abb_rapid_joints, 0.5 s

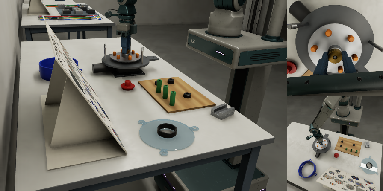R joints -20 48 -47 118 56 40 156, 480 -130 101, 0 -1 -100, -66 -75 1, 30. Torso joints 612. Base. Camera 897 981 431, -38 -82 -42, -92 40 4
MoveAbsJ [-20.2,47.7,-47.0,118.3,56.4,40.0,156.4], vmax, fine, tool0;
g_MoveTo 30.4;
Set_torso [611.7];
Set_base [0.0,0.0,0.0];

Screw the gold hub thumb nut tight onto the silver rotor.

MoveAbsJ [-20.2,47.7,-47.1,118.1,56.3,40.3,156.8], vmax, fine, tool0;
g_MoveTo 41.4;
